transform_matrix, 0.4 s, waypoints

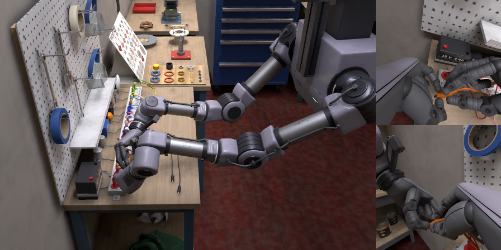R 677 -6 140, -8 75 -65, 89 35 30, 4, tips 15 37 125, 21 56 126, 5 56 125, -12 41 58, -27 38 53. L 674 10 115, -29 -72 -63, -86 -9 50, 4, tips 16 -33 109, 22 -58 110, 5 -45 63, -12 -43 56, -28 -40 51. Base. Camera 682 1027 1000, -16 -81 -56, -98 19 0
right matrix: -0.452 0.889 -0.077 0.677 0.557 0.349 0.754 -0.006 0.697 0.298 -0.653 0.140; gripper: 0.004; thumb: 0.015 0.037 0.125; index: 0.021 0.056 0.126; middle: 0.005 0.056 0.125; ring: -0.012 0.041 0.058; little: -0.027 0.038 0.053
left matrix: 0.419 -0.859 -0.294 0.674 -0.687 -0.089 -0.721 0.010 0.593 0.504 -0.628 0.115; gripper: 0.004; thumb: 0.016 -0.033 0.109; index: 0.022 -0.058 0.110; middle: 0.005 -0.045 0.063; ring: -0.012 -0.043 0.056; little: -0.028 -0.040 0.051
base: 0.000 0.000 0.000

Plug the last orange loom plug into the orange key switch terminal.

right matrix: -0.414 0.907 -0.080 0.685 0.595 0.336 0.731 -0.012 0.689 0.255 -0.678 0.141; gripper: 0.000; thumb: 0.017 0.054 0.119; index: 0.020 0.046 0.123; middle: 0.005 0.049 0.122; ring: -0.012 0.042 0.056; little: -0.027 0.039 0.051
left matrix: 0.418 -0.860 -0.292 0.681 -0.687 -0.089 -0.721 0.038 0.594 0.503 -0.628 0.124; gripper: 0.011; thumb: 0.016 -0.028 0.109; index: 0.023 -0.065 0.110; middle: 0.005 -0.043 0.070; ring: -0.012 -0.040 0.064; little: -0.027 -0.037 0.057
